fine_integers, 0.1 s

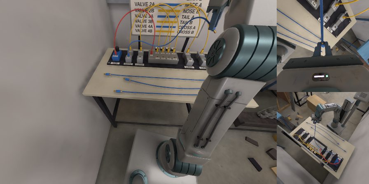R 561 -46 304, 19 -25 -95, 79 -54 30, 13. Base. Camera -4 168 454, 59 14 -79, 24 -97 0
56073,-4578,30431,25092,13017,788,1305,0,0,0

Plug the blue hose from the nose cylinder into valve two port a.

56934,-525,32924,26065,11905,2460,0,-4,2,0
